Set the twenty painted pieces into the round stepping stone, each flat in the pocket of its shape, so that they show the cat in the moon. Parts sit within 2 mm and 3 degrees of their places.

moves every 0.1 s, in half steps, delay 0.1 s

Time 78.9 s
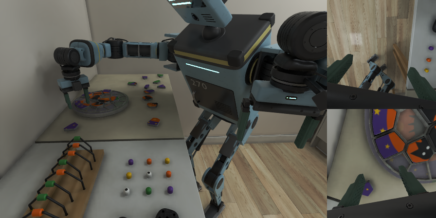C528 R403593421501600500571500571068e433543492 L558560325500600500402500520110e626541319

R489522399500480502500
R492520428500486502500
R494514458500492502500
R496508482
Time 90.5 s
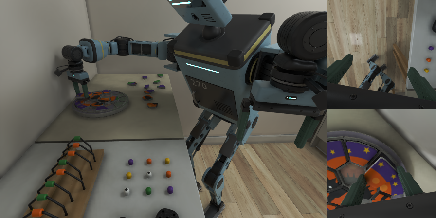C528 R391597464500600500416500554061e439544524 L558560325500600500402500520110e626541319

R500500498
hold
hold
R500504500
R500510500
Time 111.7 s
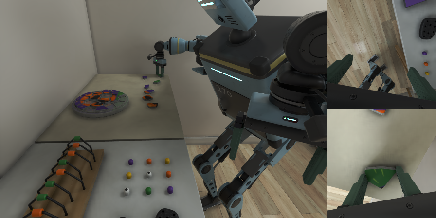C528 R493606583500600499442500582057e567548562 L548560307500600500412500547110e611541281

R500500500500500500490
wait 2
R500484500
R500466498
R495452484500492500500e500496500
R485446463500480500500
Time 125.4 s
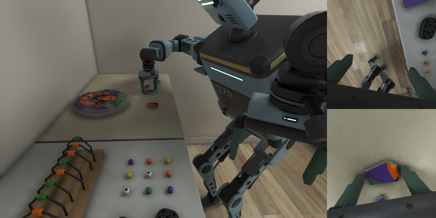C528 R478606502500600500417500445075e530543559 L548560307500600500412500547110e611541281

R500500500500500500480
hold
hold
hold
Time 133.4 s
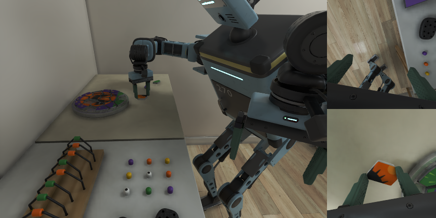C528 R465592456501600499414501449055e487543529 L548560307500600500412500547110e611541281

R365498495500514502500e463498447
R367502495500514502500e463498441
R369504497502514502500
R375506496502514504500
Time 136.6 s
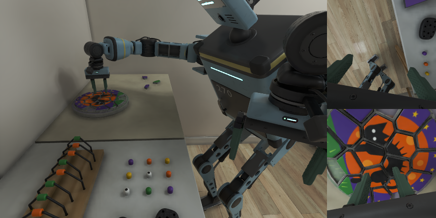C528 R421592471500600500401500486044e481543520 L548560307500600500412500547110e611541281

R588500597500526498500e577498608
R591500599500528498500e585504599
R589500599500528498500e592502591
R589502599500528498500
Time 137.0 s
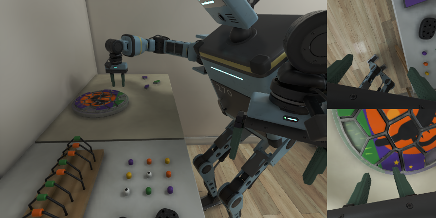C528 R440592493500600500400500506044e499543542 L548560307499600500412500547110e611541281

R588500597500528498500
R589500599500526498500
R588500597500526498500e615504557
R588500597500528500500e620508544
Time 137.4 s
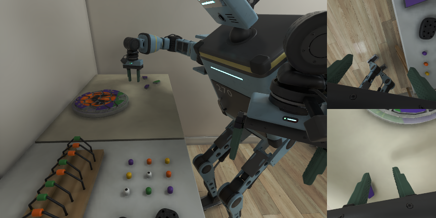C528 R460592515500600500404500527044e524544557 L548561307500600500412500547110e611541281

R588504597500528500500e621508532
R588510597500526498500e622502522
R582514589500524498500e609506511
R573518580500522498500
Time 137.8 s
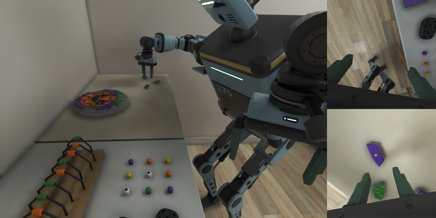C528 R478594536500600499411500545044e550545563 L548560307499600500412500547110e611541281

R553518560500516500500
R533516539502510500500
R516508519502506500500
hold
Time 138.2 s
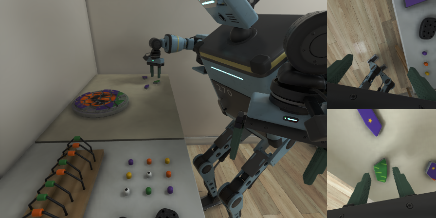C528 R487597545500600500415500553044e562545562 L548560307500600500412500547110e611541281

hold
hold
hold
R502514500
R504530500
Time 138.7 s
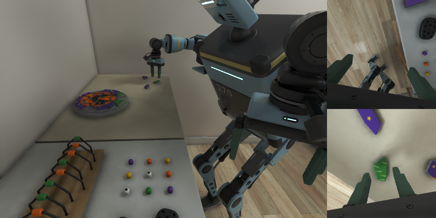C528 R487598545500600500416500554044e562545562 L548560307500600500412500547110e611541281

R504534500500502498500e502510500
R502530500
R500522500
R500512500
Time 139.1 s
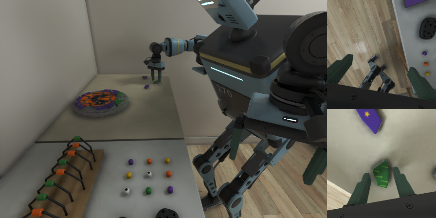C528 R487605545501600500416501554044e562546562 L548560307500600500412500547110e611541281

R500506500
R500502500
hold
R500500500500500502480
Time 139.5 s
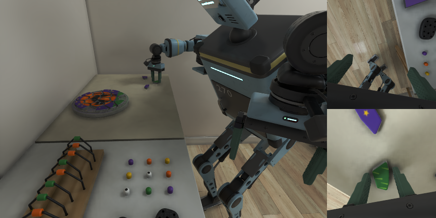C528 R487606545501600500416501554044e562546562 L548560307500600500412500547110e611541281

hold
R500500500500500500500
hold
hold
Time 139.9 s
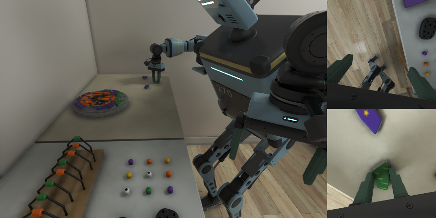C528 R487606545500600500416500554031e562546562 L548560307500600500412500547110e611541281

hold
R500482500500500500490
R498466498500502500500
R493454485500512500500
R481452465500526500500e470500503
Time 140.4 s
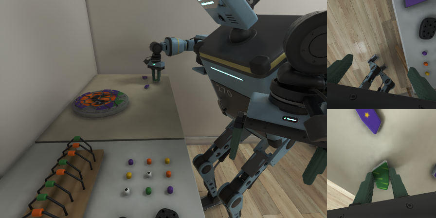C528 R487601545500600500417500556031e561545562 L548560307500600500412500547110e611541281

R465460441500548500500e444502503
R451472420500566500500e420496501
R446484410500574500500e411496497
R446492406500578500500e407496492
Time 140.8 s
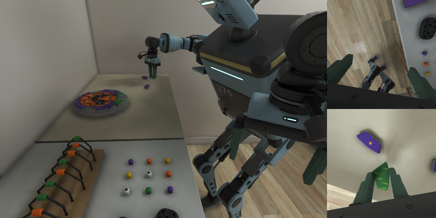C528 R479593530500600500445500584031e546545562 L548560307499600500412500547110e611541281

R446496406500578500500
R444498404500580500500
R442500403500582500500
R441502401500584502500
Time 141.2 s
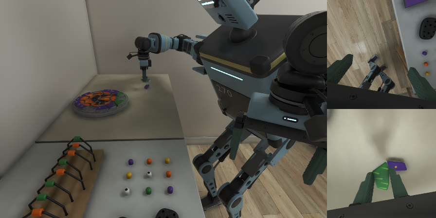C528 R467592509500600500502500600031e523544557 L548560307500600500412500547110e611541281

R441502399500586502500
R439502397500588502500
R439506395500588500500e402496434
R444512402500582502500
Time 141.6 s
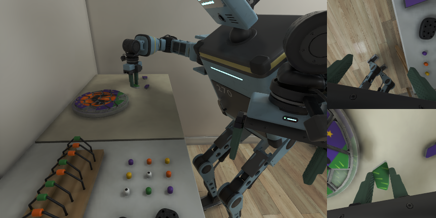C528 R454593486500600500563500578031e500544543 L548560307500600500412500547110e611541281

R451512416500572502500
R467514441498552502500
R479510466498532502500
R491504485500516500500
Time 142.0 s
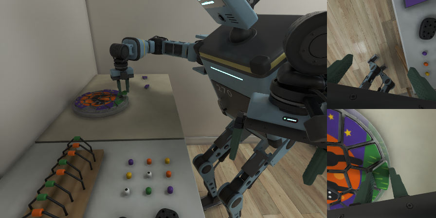C528 R445596470500600500591500541031e489544532 L547561306500600500412500547110e611541281

hold
hold
hold
hold
R498504500
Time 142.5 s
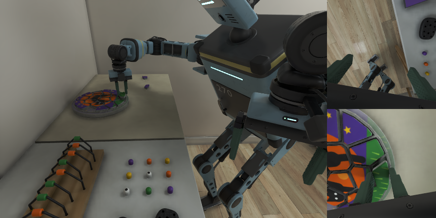C528 R444596468500600500593500537031e489544531 L548560307500600500412500547110e611541281

R498510500
R500514500
R500512500
R500510500
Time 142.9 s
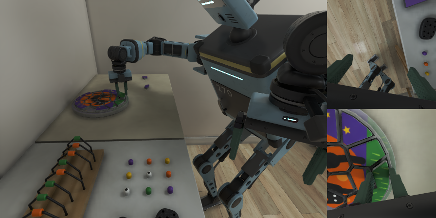C528 R444598468500600500593500537031e489545531 L548560307500600500412500547110e611541281

R500506502500500500510
R500502502500500500507
R500500500
hold
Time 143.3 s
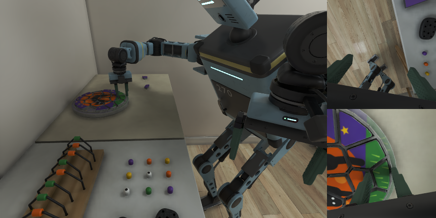C528 R444599469500600500593500537038e489545531 L548560307500600500412500547110e611541281

hold
hold
R500486500
R502472502
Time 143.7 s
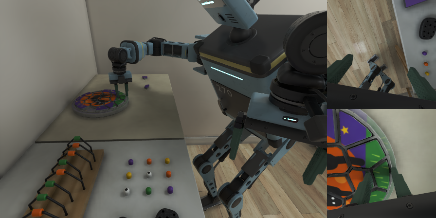C528 R444598469500600500593500537038e489545531 L548560307500600500412500547110e611541281

R509472515500504500500
R519480537500512500500
R536486571500522500500
R550488598500530500500
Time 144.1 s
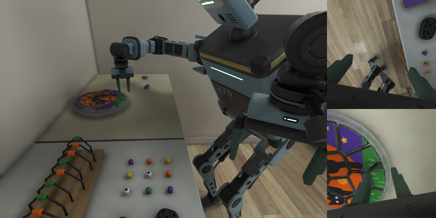C528 R448593477500600500596500528038e495544538 L547561306500600500412500547110e611541281

R558494612500534500500
R560498613500534500500
R560504611500534500500
R557510610500534498500e607502551
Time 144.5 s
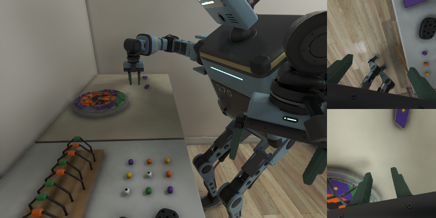C528 R461593502499600500600501503038e518543554 L548560307500600500412500547110e611541281

R553516602500532498500e602506540
R548520588500528500500
R533518563502520500500
R519514539502512500500
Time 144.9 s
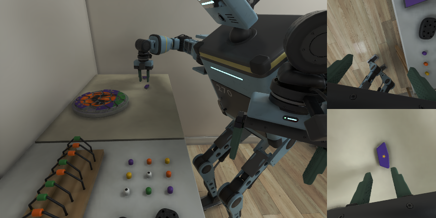C528 R471596521499600500598501482038e537544561 L548560307499600500412500547110e611541281

R507508517
hold
hold
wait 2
R502514500
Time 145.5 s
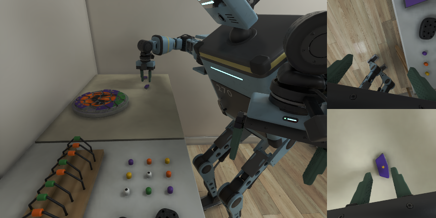C528 R471597524499600501598501480038e539544561 L548560307500600500412500547110e611541281

R504528500
R504532500
R502530500
R500524502
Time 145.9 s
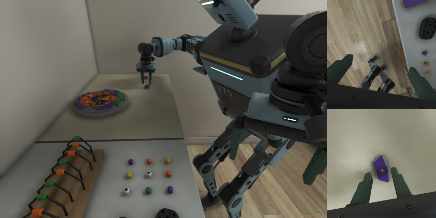C528 R472603524500600501598500480038e539543561 L548560307500600500412500547110e611541281

R500512500
R500504500
R500502500
R500500500500500500479
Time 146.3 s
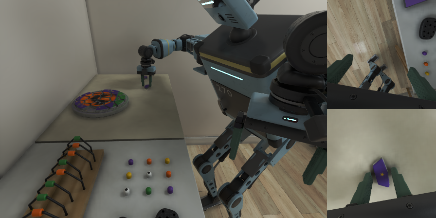C528 R472605524499600501598501480038e539543561 L548560307500600500412500547110e611541281

R500500500
hold
hold
hold
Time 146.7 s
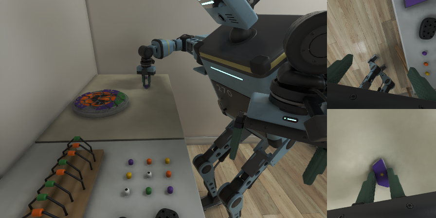C528 R472605524499600501598501480024e539543561 L548560307500600500412500547110e611541281

hold
R500484500500500500490
R498466498500498500500e496508498
R485454491500486500500
R467452485500470500500
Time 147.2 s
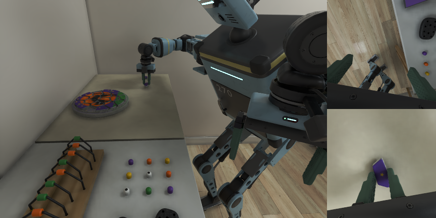C528 R471599523499600500599501484024e538544561 L548560307500600500412500547110e611541281

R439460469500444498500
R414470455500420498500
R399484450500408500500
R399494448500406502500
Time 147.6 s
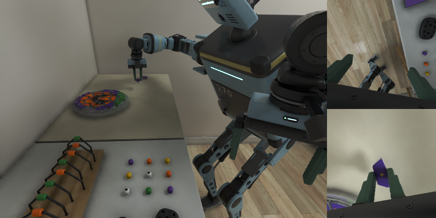C528 R454592514500600500593500538024e519544555 L547560307500600500412500547110e611541281

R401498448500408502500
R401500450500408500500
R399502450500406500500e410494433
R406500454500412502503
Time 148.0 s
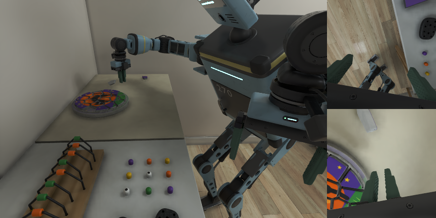C528 R432592502501600500545500589014e498544541 L548560307500600500412500547110e611541281

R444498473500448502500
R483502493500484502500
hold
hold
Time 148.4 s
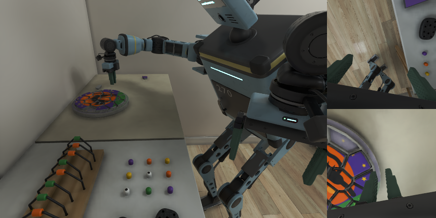C528 R425592499500600500523500597017e493543536 L548560307500600500412500547110e611541281

hold
R492482503500490500520
R483466507500474498500
R467466515500454498500
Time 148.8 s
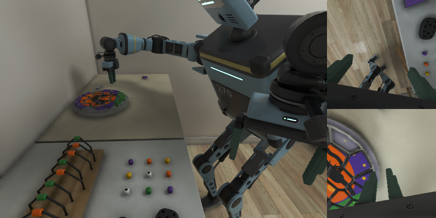C528 R423588499500600500514500599034e491542534 L548560307500600500412500547110e611541281

R454478520500436500500
R448488522500426500500
R450494522500424500500
R454498520500430502500
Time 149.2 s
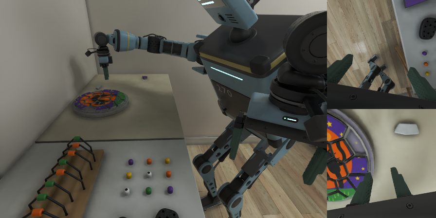C528 R413585504501600499463501593037e485541526 L548560307500600500412500547110e611541281

R457500520500440502500
R471500514502456500500e483492469
R483500507502472500500e488490479
hold
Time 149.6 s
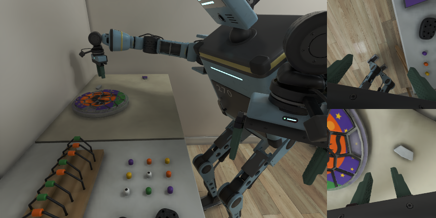C528 R406585507501600500433500575037e481540519 L548561307500600500412500547110e611541281

R496500502500498502500
hold
R500500500500500500500
B500500501
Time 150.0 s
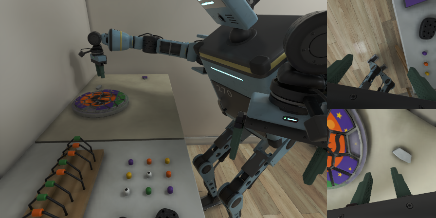C528 R405585507500600500433500574037e481540519 L548560307500600500412500547110e611541281

B500500511
B500501528
B501502542
B501502546
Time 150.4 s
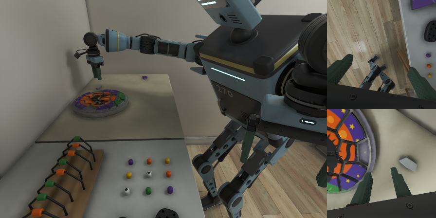C528 R400585492500600500427500569037e475540510 L557560303500600500408500540110e622541282

B501502538
B500501520
hold
hold
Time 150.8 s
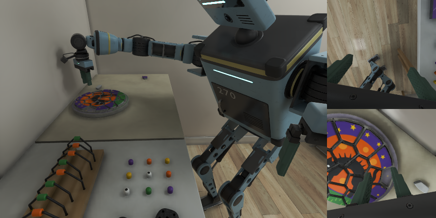C528 R396585477500600500422500563037e469540500 L567560299499600500406499533110e633541284

hold
hold
hold
hold
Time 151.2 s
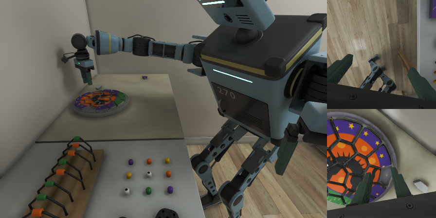C528 R397585477500600500423500563037e469540500 L566560300500600500406500533110e632541284

hold
B500498499
B500493496
B500487491
B500480487
B500475484
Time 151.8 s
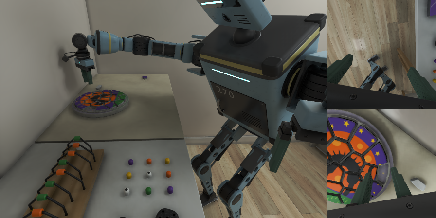C528 R395585484500600500424500565037e468540508 L562561303499600500406499535110e626541288

B500471482
B500468481
B499466479
B499466478
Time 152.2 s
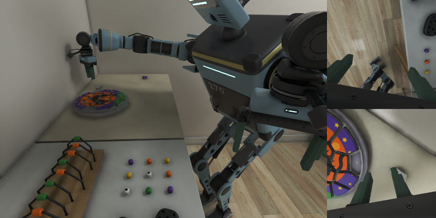C528 R392585507500600500428500569037e466540527 L548561317500600500409500540110e610541298

B500467479
B500469481
B500471482
B500475484
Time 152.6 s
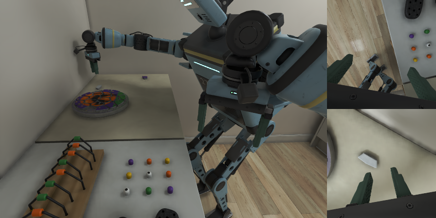C528 R389585532500600500432500573037e465540547 L533561333500600500411500546110e595541309

B500481487
B500487491
B500493496
hold
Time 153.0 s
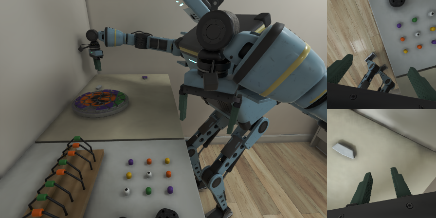C528 R389585547500600500435500576037e465540556 L525560342500600500413500549110e588541315

hold
hold
hold
hold
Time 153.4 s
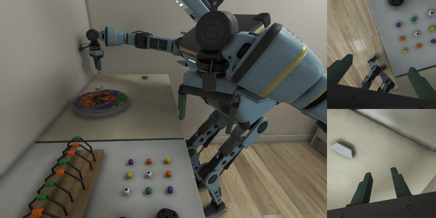C528 R389585546500600500435500576037e465540556 L525561342500600500413500549110e588541315

hold
hold
R504500496500512500500
R507500493500528500500
